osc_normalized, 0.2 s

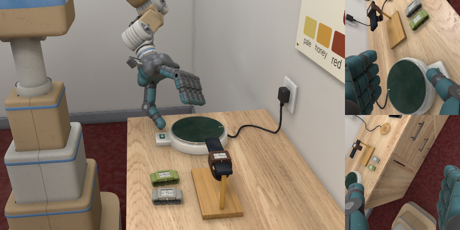R 643 19 302, 22 58 -79, 47 -77 -43, 156, tips 0 -96 181, 43 93 184, 14 93 184, -14 93 184, -43 93 184. L 370 485 107, 70 36 -61, -22 -72 -66, 99, tips 0 64 181, 43 -61 184, 14 -61 184, -14 -61 184, -43 -61 184. Camera 1292 388 568, -88 8 -46, 10 99 -2

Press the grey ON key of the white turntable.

[0.000, 0.000, 0.000, 0.000, 0.000, 0.000, -1.00, 0.000, 0.000, 0.000, 0.000, 0.000, 0.000, 0.000, 0.000, 0.000, 0.000, 0.000, 0.000, 0.000, 0.000, 0.000, 0.009, -0.002, -0.027, -0.011, 0.004, 0.010, -0.27, 0.000, 0.000, 0.000, 0.000, 0.000, 0.000, 0.000, 0.000, 0.000, 0.000, 0.000, 0.000, 0.000, 0.000, 0.000]
